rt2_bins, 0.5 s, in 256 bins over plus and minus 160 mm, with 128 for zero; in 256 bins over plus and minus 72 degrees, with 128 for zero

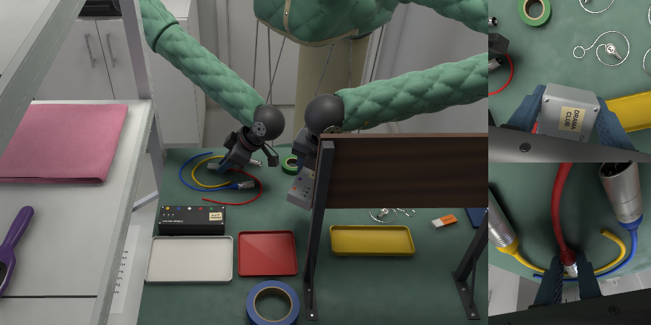R 609 266 18, 35 -46 -82, 79 62 -1, 18. L 534 524 133, -12 -15 -98, -35 93 -10, 60. Camera 1157 1017 924, -46 -55 -69, -76 65 -1

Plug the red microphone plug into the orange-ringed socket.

0 127 128 153 129 128 128 254 128 128 128 128 128 128 140
